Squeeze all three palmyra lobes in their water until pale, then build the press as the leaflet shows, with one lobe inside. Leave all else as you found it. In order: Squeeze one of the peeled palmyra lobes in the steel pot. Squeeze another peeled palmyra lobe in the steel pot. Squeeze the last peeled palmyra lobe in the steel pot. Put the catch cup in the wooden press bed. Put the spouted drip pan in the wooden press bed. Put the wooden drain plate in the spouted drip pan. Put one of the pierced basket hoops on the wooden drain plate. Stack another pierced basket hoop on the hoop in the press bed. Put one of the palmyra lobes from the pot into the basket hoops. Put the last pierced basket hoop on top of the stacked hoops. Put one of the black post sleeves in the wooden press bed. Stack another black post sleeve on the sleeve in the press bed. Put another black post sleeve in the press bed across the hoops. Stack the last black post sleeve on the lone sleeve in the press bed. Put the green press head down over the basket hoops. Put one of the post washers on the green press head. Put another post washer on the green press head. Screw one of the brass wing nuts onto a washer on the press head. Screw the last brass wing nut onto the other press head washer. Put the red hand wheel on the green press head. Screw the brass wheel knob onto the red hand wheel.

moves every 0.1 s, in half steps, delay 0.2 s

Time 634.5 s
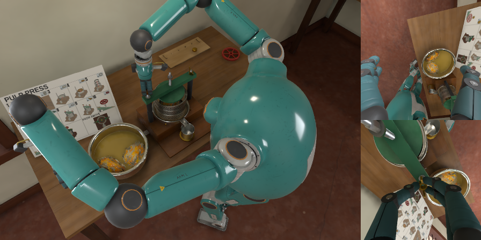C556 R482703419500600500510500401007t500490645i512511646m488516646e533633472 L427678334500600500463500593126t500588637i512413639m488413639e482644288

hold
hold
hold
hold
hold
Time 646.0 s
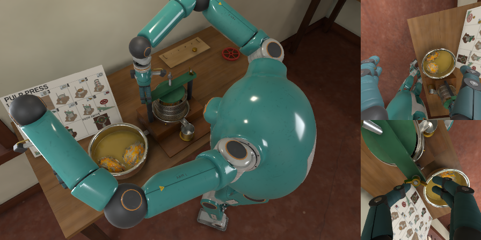C556 R482706416500600500510500401046t500468646i512531646m488531647e532635471 L427678334500600500463500593126t500588637i512413639m488413639e482644288

R526500469500500500500
R512500464t500501500
R499500462t500502500
R484500463t500504499
R473500472t500505499
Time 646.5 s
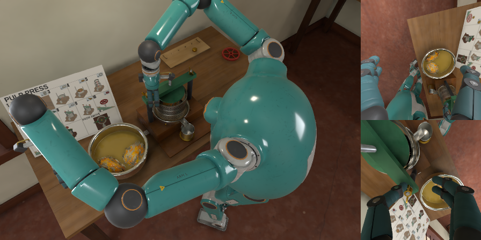C556 R488706409500600500510500401050t500464646i512531646m488531647e531633468 L428678334500600500463500593126t500588637i512413639m488413639e482644288

R464500486
R462500498t500505499e488508484
R465502515e495506496
R470502528t500502500e497506504
R484502537
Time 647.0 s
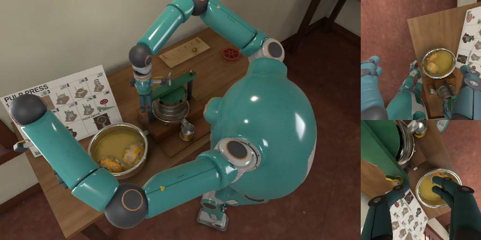C556 R480706406500600500510500401044t500470645i512531646m488531647e527635463 L428678334500600500463500593126t500588637i512413639m488413639e482644288

R497502540t500498501
R513500539t500496501
R525502532t500494501
R535502517t500494501
R539500504t500494501
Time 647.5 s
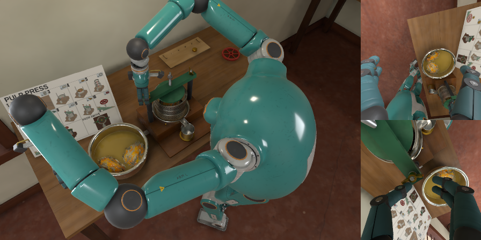C556 R480707415500600499510500401043t500471645i512531646m488531647e530636470 L427678334500600500463500593126t500588637i512413639m488413639e482645288

R536500487e514482504
R531500473t500498500e502488492
R519500464e495492482
R505502463t500502499
R488498463t500503499
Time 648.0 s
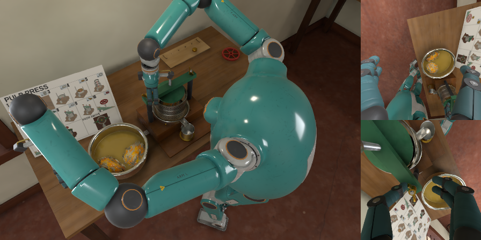C556 R488707412500600500510500401050t500464646i512531646m488531647e532633470 L428679334500600500463500593126t500588637i512413639m488413639e482645288

R477502467t500505499
R468500479t500506499
R462500494
R462500510t500505500
R467502523
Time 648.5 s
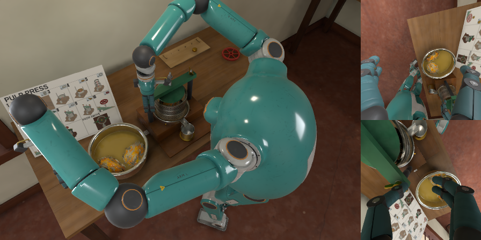C556 R482707405500600500510500401046t500468645i512531646m488531647e528635463 L428678334500600500463500593126t500588637i512413639m488413639e482644288

R478502535e506502515
R491502542t500498500
R508500539t500496501
R521502534t500495501
R531502522t500494501
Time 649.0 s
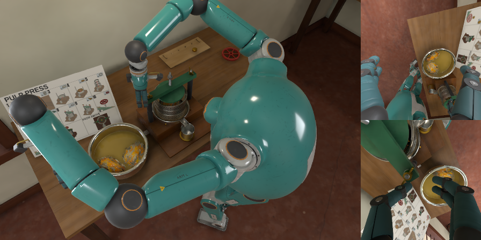C556 R478707413500600499510500401041t500473644i512531646m488531647e529636467 L427678334500600500463500593126t500588637i512413639m488413639e482644288

R537502509t500494501
R539500492t500495501
R534498479e508484498
R524498468t500499500
R511500462
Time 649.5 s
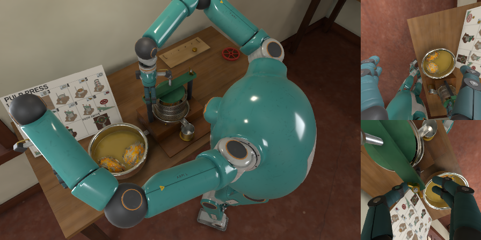C556 R487707414500600500511500401049t500465646i512531646m488531647e533634472 L427678334500600500463500593126t500588637i512413639m488413639e482644288

R496500461t500503499
R482500464t500504499
R470500475t500505499
R464502488t500506499
R461502504t500506499
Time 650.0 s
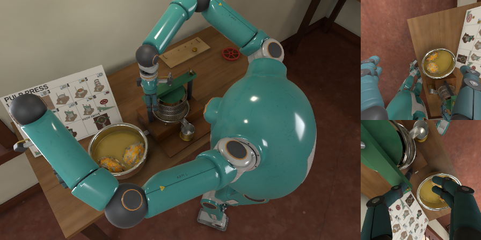C556 R485707406500600500510500401050t500464646i512531646m488531647e529634465 L428678334500600500463500593126t500588637i512413639m488413639e482645288

R464502518
R474500531e502502508
R486500540
R502500540t500498501
R516502537t500496501
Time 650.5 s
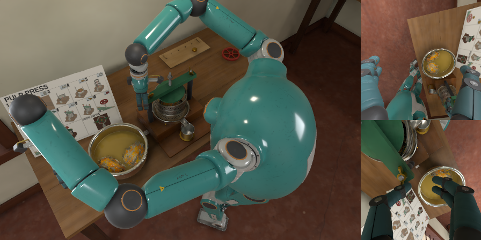C556 R477707410500600500510500401041t500473644i512531646m488531647e528636465 L428678334500600500463500593126t500588637i512413639m488413639e482645288

R527502528t500494502
R537502516t500493502
R540502498t500494501
R536500487
R521500488e504488495
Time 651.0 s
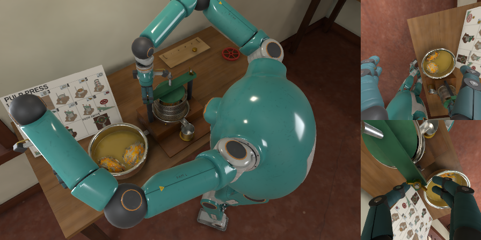C556 R484708416500600499511500401047t500467646i512531646m488531647e532635472 L427678334500600500463500593126t500588637i512413639m488413639e482645288

R504500495t500501500
R489502509
R477504520t500503499
R474508524
R479510519t500502499
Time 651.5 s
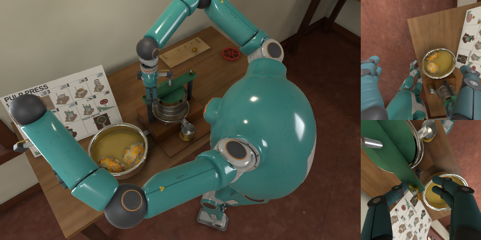C556 R485708416500600499510499401048t500466646i512531646m488531647e533635472 L428678334500600500463500593126t500588637i512413639m488413639e482645288

R488508511t500501500
hold
hold
hold
hold
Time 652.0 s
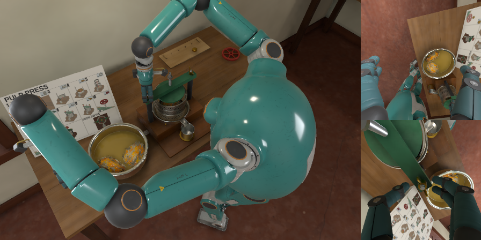C556 R482709419500600499510499401046t500468645i512531646m488531647e532637473 L428678334500600500463500593126t500588637i512413639m488413639e482645288

Rt500504500i500497500m500496500
Rt500505500i500496500m500495500
Rt500505500m500495500
Rt500505500i500496500m500495500
Rt500505500i500496500m500495500
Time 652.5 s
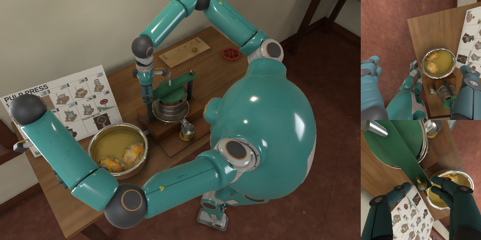C556 R482709419500600500510500401039t500472645i512528646m488527647e532637473 L427678334500600500463500593126t500588637i512413639m488413639e482645288

Rt500505500i500496500m500495500
Rt500505500i500496500m500495500
Rt500505500i500496500m500495500
Rt500505500i500496500m500495500
Rt500505500i500496500m500495500
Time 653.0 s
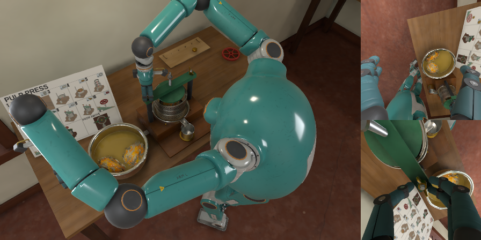C556 R482709419500600500510500401025t500479645i512523646m488520647e532637473 L427678334500600500463500593126t500588637i512413639m488413639e482645288

Rt500505500i500496500m500495500
Rt500505500i500496500m500495500
Rt500505500i500496501m500500499
Rt500505500i500496500m500501499
Rt500499500i500496500
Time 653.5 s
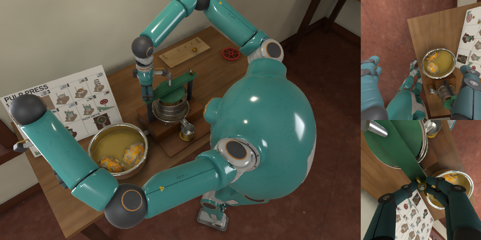C556 R482709419500600499511499401014t500486646i512517646m488516647e532637473 L428678334500600500463500593126t500588637i512413639m488413639e482645288

Rt500499500i500495500
Ri500495500
Ri500495500
Rt500501500i500499500
Rt500509496i500494497m500494498
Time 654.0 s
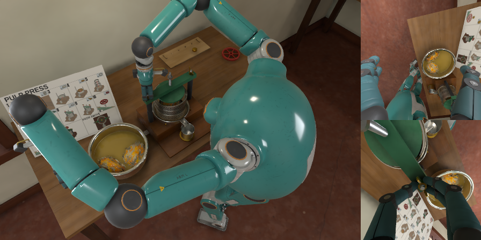C556 R482709419500600499510500401012t500486646i512512647m488518646e532637473 L428678334500600500463500593126t500588637i512413639m488413639e482645288

Rt500514494i500490496m500490497
Ri500490496
R500500500t500514493i500489495m500490496
Rt500517492i500487494m500488495
Rt500518491i500486494m500487495
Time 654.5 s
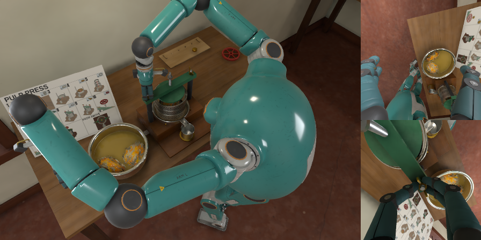C556 R482709419500600500511500401008t500488645i512510646m488516646e532637473 L428678334500600500463500593126t500588637i512413639m488413639e482645288

Rt500519490m500486494
Rt500521488i500487493m500483493
R499500498500506500500t500524486i500484492m500480492
R499500498500532500500
R501498497500560500500e504484491
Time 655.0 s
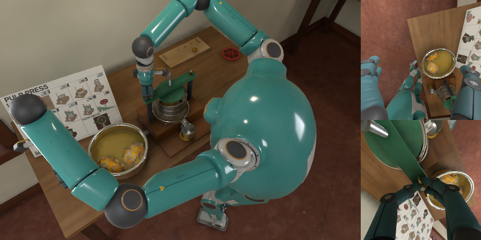C556 R482710419500600500509500400005t500490644i512507645m488515645e532637473 L428678334500600500463500593126t500588637i512413639m488413639e482645288

R501498497500574500500m500480491
R500500496500578500500t500522488i500486494m500482492e504480486
R500500496500576500500t500518491i500490496m500485494
R498500497500576500500t500521489i500488495m500483493e506478485
R498500497499576498500t500523487i500486494m500481492
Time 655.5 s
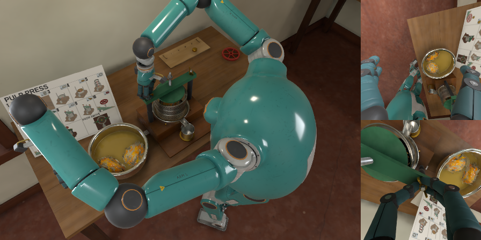C556 R483710419500600500448500414004t500489644i512507645m488515645e533633471 L428678334500600500463500593126t500588637i512413639m488413639e482645288

R498500497499578498500t500525486i500486493m500480491
R498500497500578500500m500479491e505478484
R498500497500580500500
R498500497500580500500e507478480
R497500499500576500500i500490495m500477489
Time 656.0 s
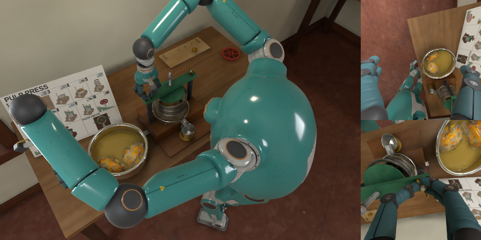C556 R483709418500600500405500468004t500489644i512505644m488516646e534627467 L428678334500600500463500593126t500588637i512413639m488413639e482644288

R497502502500558500500i500495498m500475488
R497502502499538498500
R499502503499530498500i500496498m500473487e501492490
R500500500500496500500
hold
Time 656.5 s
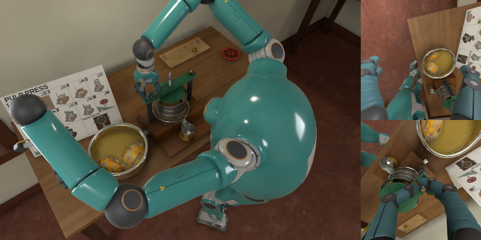C556 R482709417500600500401500514003t500490644i512501643m488519646e535624463 L428678334500600500463500593126t500588637i512413639m488413639e482645288

hold
hold
hold
Rt500517491i500496499m500479492
Rt500506498i500499500m500493498
